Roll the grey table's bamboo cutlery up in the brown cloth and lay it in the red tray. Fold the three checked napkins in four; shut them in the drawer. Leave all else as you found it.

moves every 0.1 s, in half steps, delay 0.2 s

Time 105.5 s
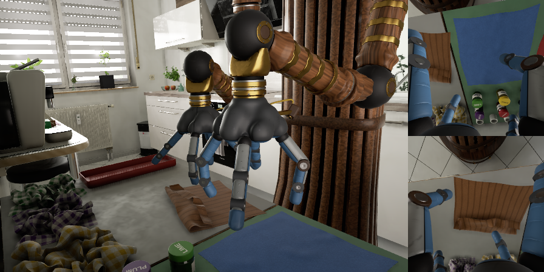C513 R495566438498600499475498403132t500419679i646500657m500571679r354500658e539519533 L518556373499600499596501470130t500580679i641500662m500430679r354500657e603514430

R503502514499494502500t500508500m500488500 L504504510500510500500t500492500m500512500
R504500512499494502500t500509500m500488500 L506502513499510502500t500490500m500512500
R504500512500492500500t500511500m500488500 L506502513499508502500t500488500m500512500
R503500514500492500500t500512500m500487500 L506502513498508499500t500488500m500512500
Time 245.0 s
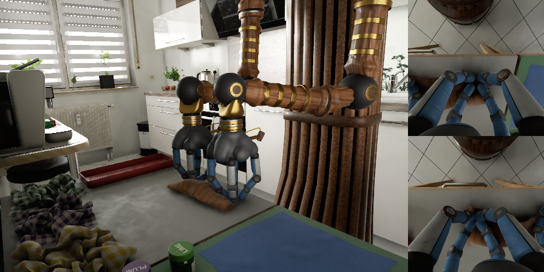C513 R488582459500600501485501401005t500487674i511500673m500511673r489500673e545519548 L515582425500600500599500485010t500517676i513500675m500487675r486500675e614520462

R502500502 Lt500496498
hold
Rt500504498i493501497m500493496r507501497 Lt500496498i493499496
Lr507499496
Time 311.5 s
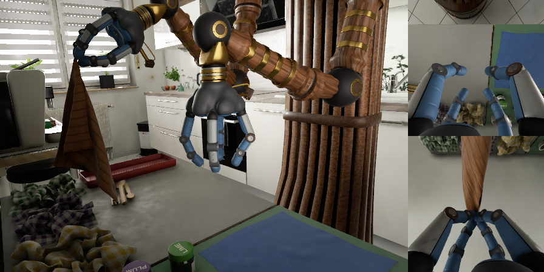C513 R425486426431551449513439422007t500486677i507498674m501513675r490501675e531512527 L504550406500600500599500485064t500542679i542500679m500458679r458500679e595514449

R509488498
R508492500500500502500
R506494501
hold
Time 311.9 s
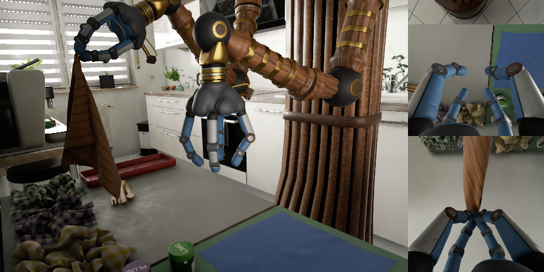C513 R427483424431550448514439422007t500486677i507498674m501513675r490501675e531512526 L504550406500600500599500485064t500542679i542500679m500458679r458500679e595514449

hold
hold
hold
hold
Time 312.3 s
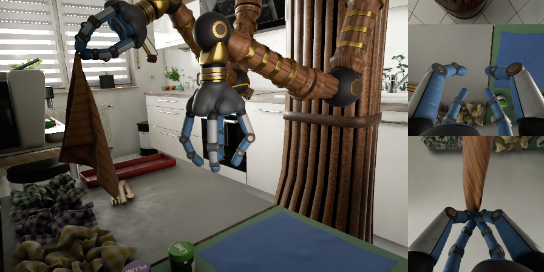C513 R427483424430550448514439422007t500486677i507498674m501513675r490501675e531512526 L504550406500600500599500485064t500542679i542500679m500458679r458500679e595514449

hold
hold
hold
hold
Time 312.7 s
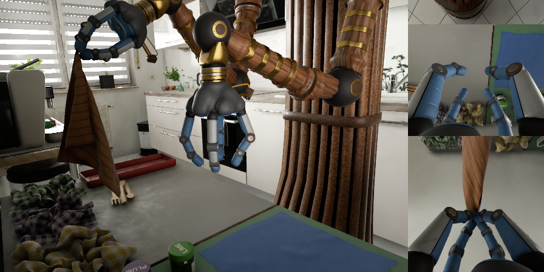C513 R427483424430550448514439422007t500486677i507498674m501513675r490501675e531512526 L504550406500600500599500485064t500542679i542500679m500458679r458500679e595514449

R505500503 L503500505498500502500
R510500502 L507500506497500505500
R514500503 L512500509494500509500
R518498504 L516502510492500510500
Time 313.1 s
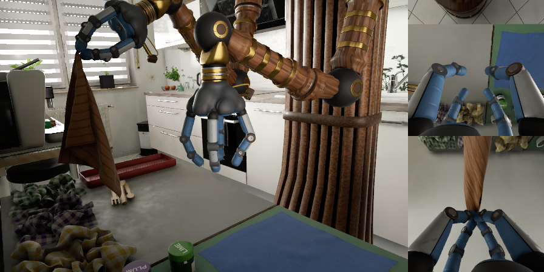C513 R428483424431550448514439422007t500486677i507498674m501513675r490501675e531512526 L504550406499600499599501485064t500542679i542500679m500458679r458500679e595515449

R522498503 L518502512489500512500
R524500503 L518502512489500514500
R524500503 L520502512489500514500
R524500503 L520504512488500516500
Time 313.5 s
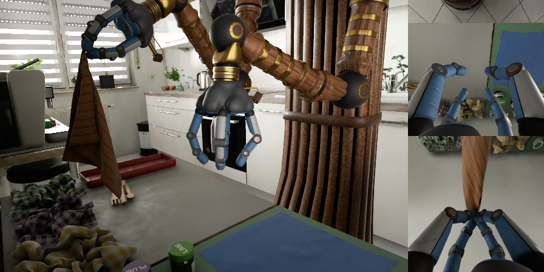C513 R432482424430550448514439422007t500486677i507498674m501513675r490501675e532512527 L507550408490599493598509485064t500542679i542500679m500458679r458500679e603517454

R523500505 L517504514488500516500
R523500505 L517504514487500514500
R524500503 L517504516487500514500
R524500503 L517504516488500516500
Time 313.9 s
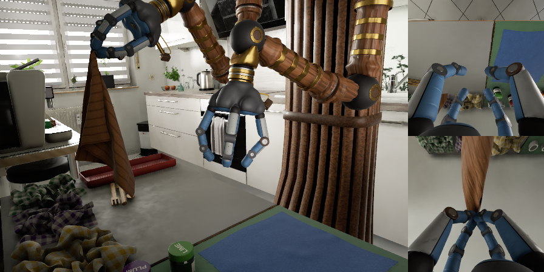C513 R438482424430550448514439422007t500486677i507498674m501513675r490501675e534513528 L511550410478596484597519484064t500542679i542500679m500458679r458500679e615520461

R523502505 L515504517488500516500
R525502507 L515504517489500514500
R525502507 L513506517489500514500
R523502505 L513506515489500514500
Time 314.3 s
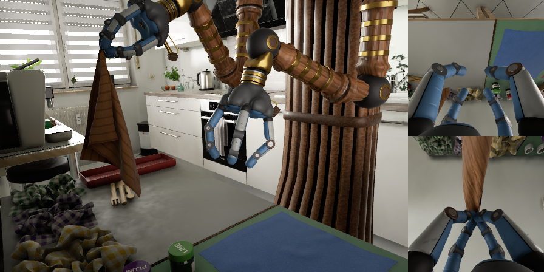C513 R443482424430550448514439422007t500486677i507498674m501513675r490501675e536514530 L514551412468592476594528482064t500542679i542500679m500458679r458500679e627520469

R522502505 L513506515491500512500
R523502507 L513506517491500512500
R525504507 L513506517489500512500
R525506507 L513506517489500512500
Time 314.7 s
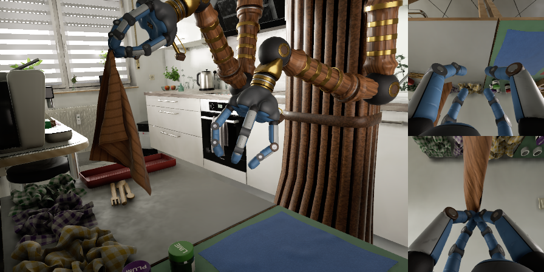C513 R448482425430550448514439422007t500486677i507498674m501513675r490501675e538515532 L517551415459586469591536479064t500542679i542500679m500458679r458500679e638519476

R523506507 L511506517491500512500
R523504509 L510506519491500514500
R523506509 L510508519489500514500
R523508509 L510508519489500512500
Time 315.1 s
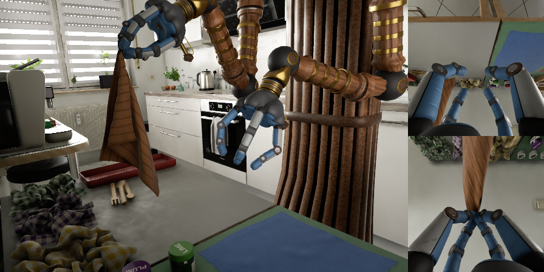C513 R453483426430550448514439422007t500486677i507498674m501513675r490501675e540516534 L519552418451579463587543477064t500542679i542500679m500458679r458500679e649517482

R523508509 L508508520491500512500
R523506509 L508508520491500512500
R521506508 L507508516492500510500
R519506508 L505506515492500510500
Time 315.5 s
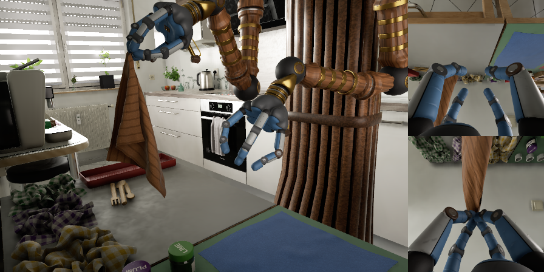C513 R458485427430550448514439422007t500486677i507498674m501513675r490501675e543517537 L520553421444571458583549473064t500542679i542500679m500458679r458500679e658514487

R513506507 L505506513494500509500
R509504506 L504504511495500505500
hold
hold
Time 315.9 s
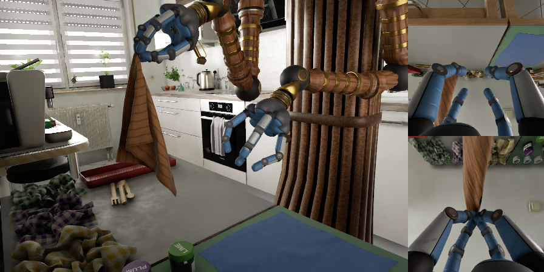C513 R462486428430550448514439422007t500486677i507498674m501513675r490501675e544518540 L522554424439565454579554470064t500542679i542500679m500458679r458500679e664511491

hold
hold
hold
hold
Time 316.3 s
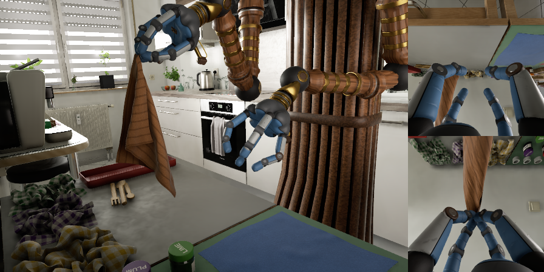C513 R462486428430550448514439422007t500486677i507498674m501513675r490501675e544518540 L521554424439564454579554470064t500542679i542500679m500458679r458500679e664510491

hold
hold
hold
hold
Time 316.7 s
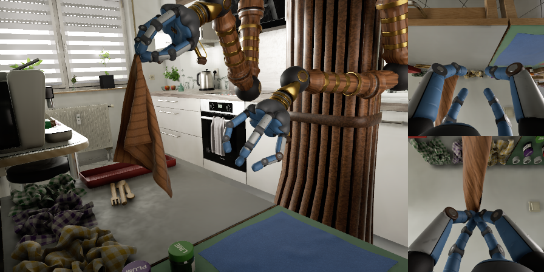C513 R462486428430550448514439422007t500486677i507498674m501513675r490501675e544518540 L522554424439564454579554470064t500542679i542500679m500458679r458500679e664510491

hold
hold
hold
hold
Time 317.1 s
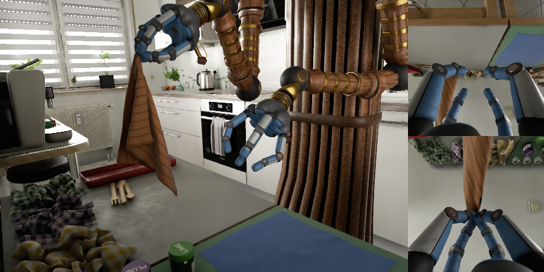C513 R462486428430550448514439422007t500486677i507498674m501513675r490501675e544518540 L521554424439564454579554470064t500542679i542500679m500458679r458500679e664510491

hold
hold
hold
hold
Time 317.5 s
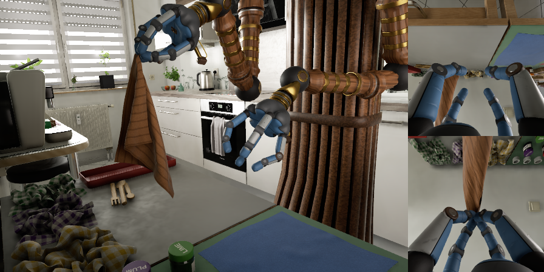C513 R462486428430550448514439422007t500486677i507498674m501513675r490501675e544518540 L521554424439564454579554470064t500542679i542500679m500458679r458500679e664510491

R503502505500498500500 L502502502500502502500
R503502505500494500500 L500500502500504502500
R503500507500490500500 L500500500500508502500
R502500509498486500500 L500500500500510502500
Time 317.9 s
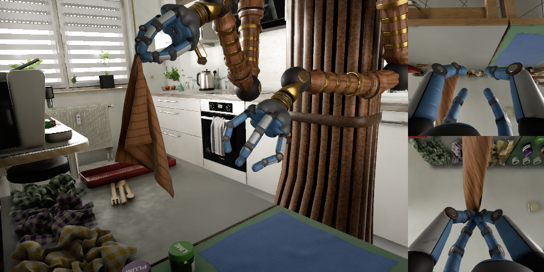C513 R463486428431550447515439422007t500486677i507498674m501513675r490501675e544518540 L522555424438564455578554469064t500542679i542500679m500458679r458500679e665510491

R502500511498482500500 L500500500500512502500
R504500511500480500500 L500498498498514502500
R504500509500480500500 L500498498498514502500
R504500509500482500500 L500498498499514504500
